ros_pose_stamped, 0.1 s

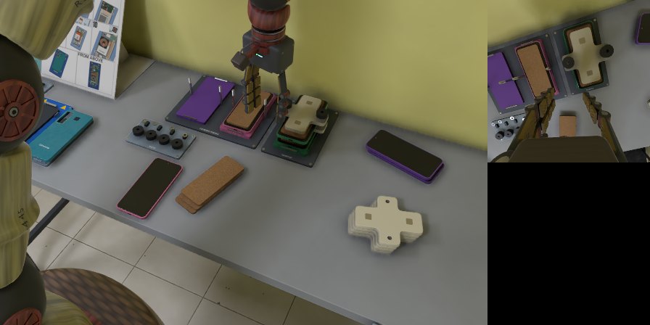R 669 51 105, 0 1 -100, -9 -100 -1, 62. Base. Camera 23 -338 744, 56 39 -73, 56 -83 -2
pose: {position: {x: 0.6690, y: 0.0506, z: 0.1046}, orientation: {x: -0.999, y: 0.047, z: -0.002, w: 0.004}}
gripper: {position: 0.0621}
base: {forward: 0.0000, left: 0.0000, turn_left: 0.000}

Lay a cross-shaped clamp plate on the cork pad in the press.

pose: {position: {x: 0.6459, y: -0.0110, z: 0.1039}, orientation: {x: -0.980, y: 0.199, z: 0.001, w: 0.000}}
gripper: {position: 0.0582}
